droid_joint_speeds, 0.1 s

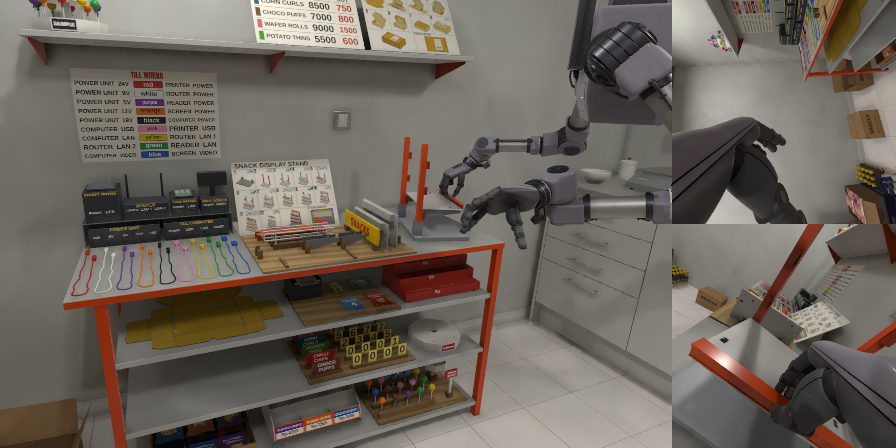R joints -6 46 93 72 -49 -39, 456 -459 149, 11 6 -99, 86 50 12, 13, tips 15 33 124, 22 61 125, 5 61 126, -12 43 56, -28 40 51. L joints -48 11 128 -70 -54 31, 235 436 275, 5 86 -51, -98 -6 -21, 96, tips 15 12 123, 26 -105 124, 5 -106 125, -16 -106 122, -40 -102 103. Torso joints 637. Base. Camera 200 1359 555, 37 -88 -29, -92 -39 2

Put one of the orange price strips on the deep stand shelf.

[0.02, -0.09, -0.06, -0.04, 0.00, -0.07, 1.00, 0.000, 0.000, 0.000, 0.000, 0.000, 0.000, 0.000, 0.000, 0.000, 0.000, 0.000, 0.000, 0.000, 0.000, 0.000, -0.01, 0.02, 0.00, 0.01, -0.01, 0.01, 0.00, 0.000, 0.000, 0.000, 0.000, 0.000, 0.000, 0.000, 0.000, 0.000, 0.000, 0.000, 0.000, 0.000, 0.000, 0.000, 0.000, 0.000, 0.000, 0.00]
